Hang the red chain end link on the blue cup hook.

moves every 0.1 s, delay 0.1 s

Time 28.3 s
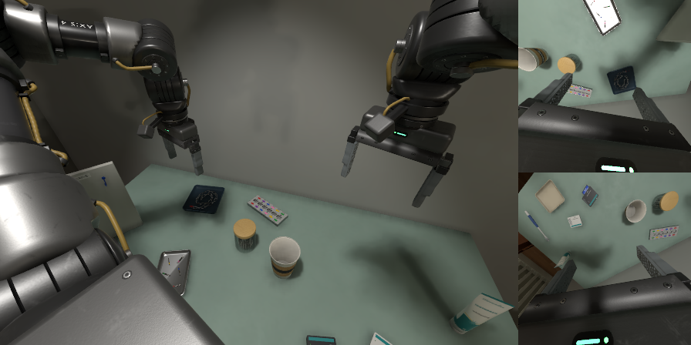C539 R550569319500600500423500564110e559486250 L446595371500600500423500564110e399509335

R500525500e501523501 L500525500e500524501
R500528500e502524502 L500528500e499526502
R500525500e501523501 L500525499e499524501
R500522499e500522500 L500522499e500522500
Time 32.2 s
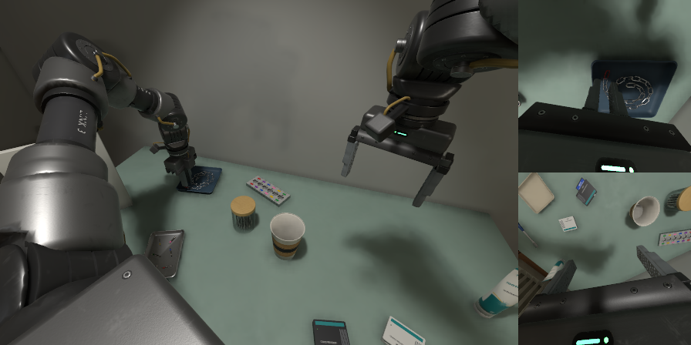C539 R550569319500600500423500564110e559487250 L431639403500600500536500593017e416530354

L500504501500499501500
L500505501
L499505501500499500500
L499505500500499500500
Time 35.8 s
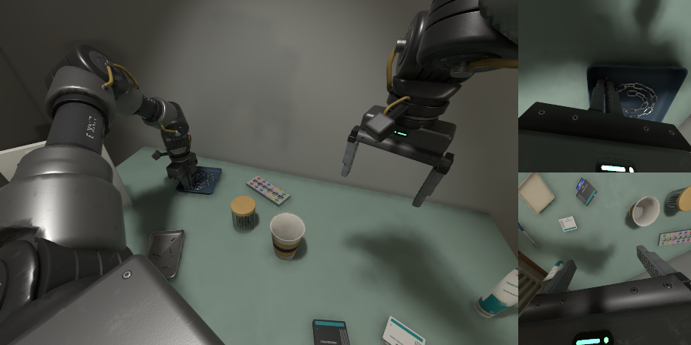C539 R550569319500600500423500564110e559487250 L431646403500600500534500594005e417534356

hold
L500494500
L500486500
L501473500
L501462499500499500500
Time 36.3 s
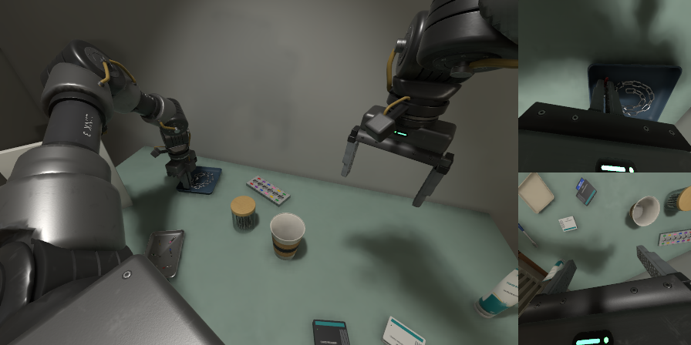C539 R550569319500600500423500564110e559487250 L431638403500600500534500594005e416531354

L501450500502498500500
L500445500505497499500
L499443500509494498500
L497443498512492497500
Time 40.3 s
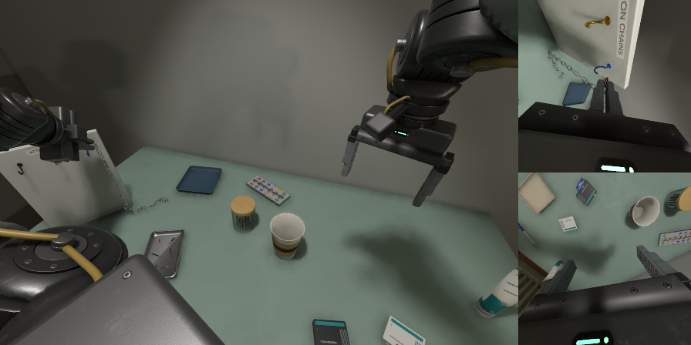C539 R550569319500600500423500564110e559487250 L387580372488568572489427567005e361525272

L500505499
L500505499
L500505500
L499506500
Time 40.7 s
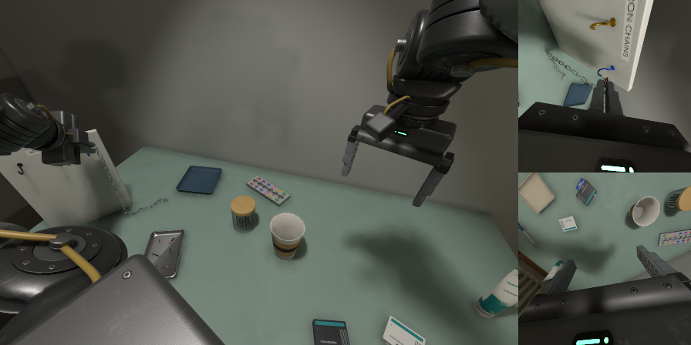C539 R550569319500600500423500564110e559487250 L387582372488568572489427567005e360527272

L499506500
L500505499
L501505499
L501505499
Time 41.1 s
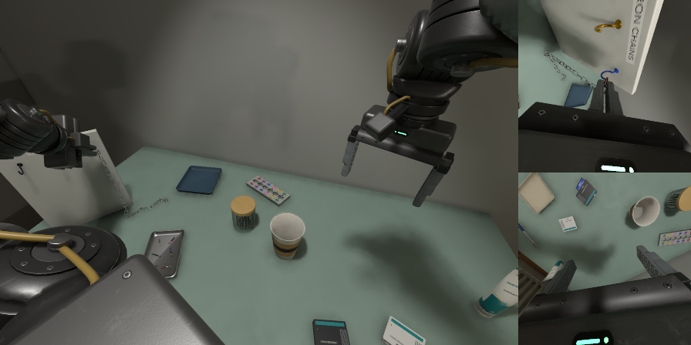C539 R550569319500600500423500564110e559487250 L387585372488568572489427567005e360528273

L500505500
L500505500
L500504501
hold
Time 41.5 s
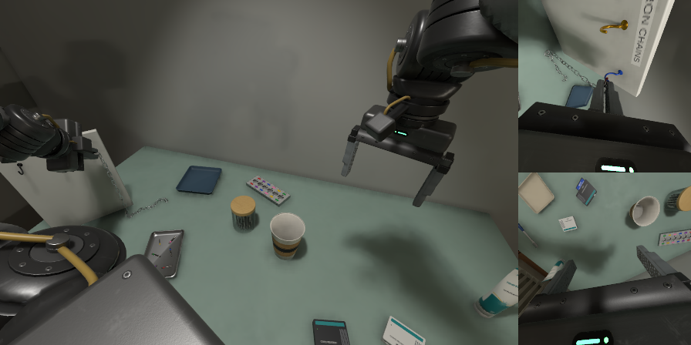C539 R550569319500600500423500564110e559487250 L387587372488568572489427567005e359530273

hold
hold
hold
hold
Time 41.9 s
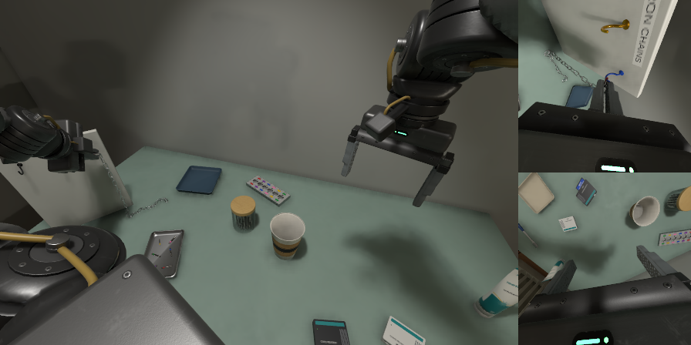C539 R550569319500600500423500564110e559487250 L387587372488568572489427567005e359530273

hold
L500500499500500500531
hold
hold
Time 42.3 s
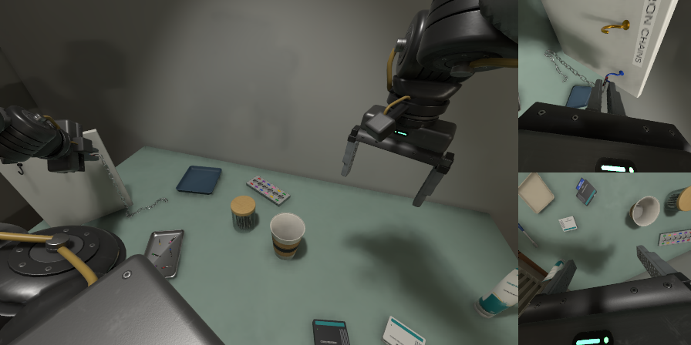C539 R550569319500600500423500564110e559487250 L387587372488568572489427567025e359530273

hold
L500499500500500500506
L501497496
L502495489500500500506
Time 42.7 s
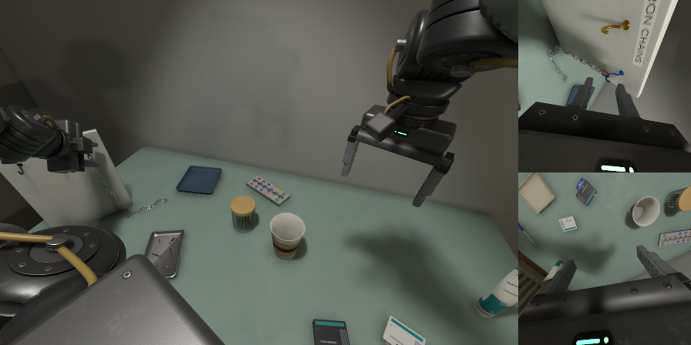C539 R550569319500600500423500564110e559487250 L387586372488568572489427567042e359529272

L504490479
L505485469500500500506e503491471
L507480461e504492462
L506480460500500500506
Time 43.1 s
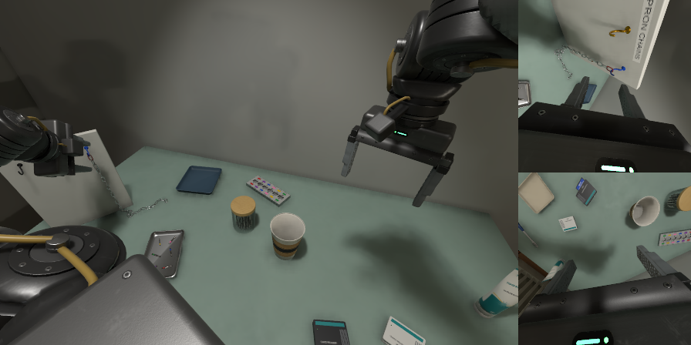C539 R550569319500600500423500564110e559487250 L389581360488568572489427567054e360527261

L504487473
L501495490
L500500500
hold
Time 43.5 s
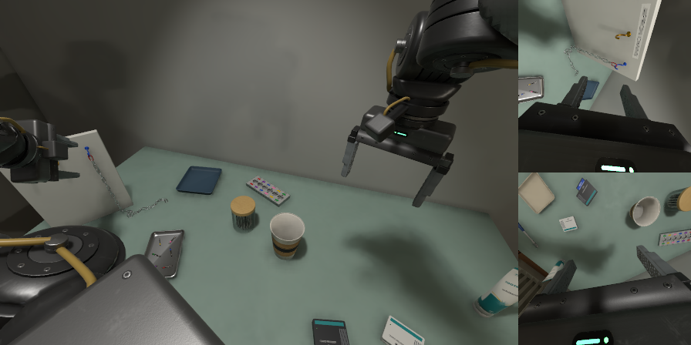C539 R550569319500600500423500564110e559487250 L389578353488568572489427567060e362524254

hold
hold
hold
hold
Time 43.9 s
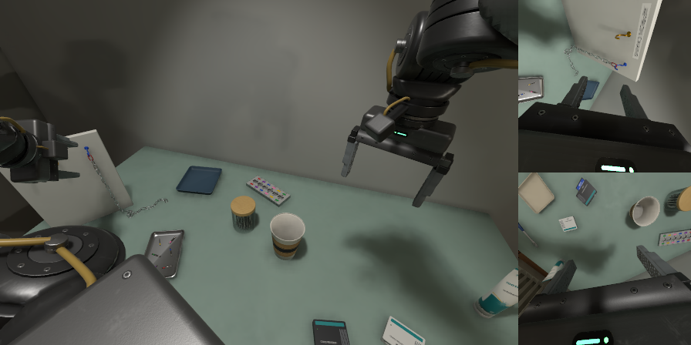C539 R550569319500600500423500564110e559487250 L389578353488568572489427567060e362524254

hold
hold
hold
hold
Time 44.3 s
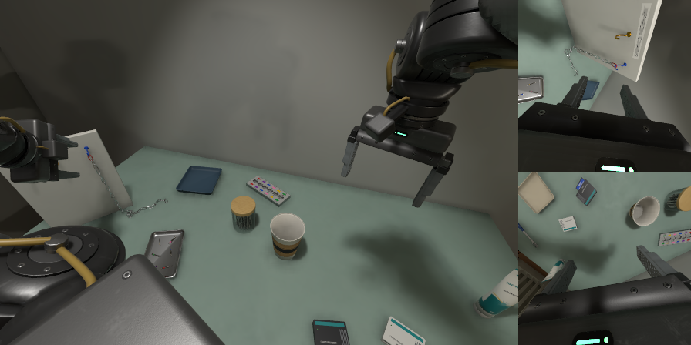C539 R550569319500600500423500564110e559487250 L389578353488568572489427567060e362524254

hold
hold
hold
hold
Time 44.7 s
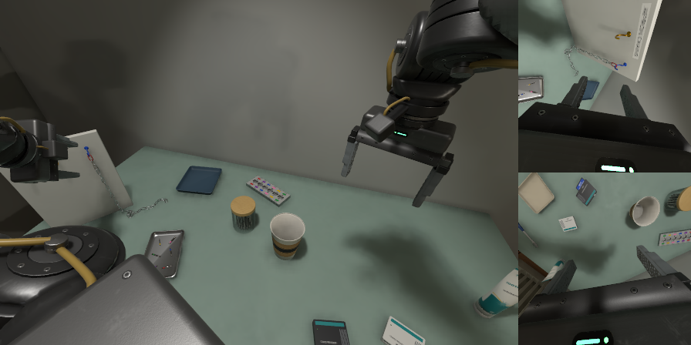C539 R550569319500600500423500564110e559487250 L389578353488568572489427567060e362524254

hold
hold
hold
hold
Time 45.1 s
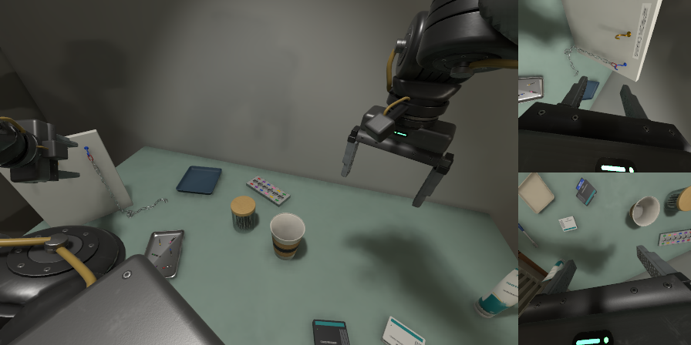C539 R550569319500600500423500564110e559487250 L389578353488568572489427567060e362524254

done
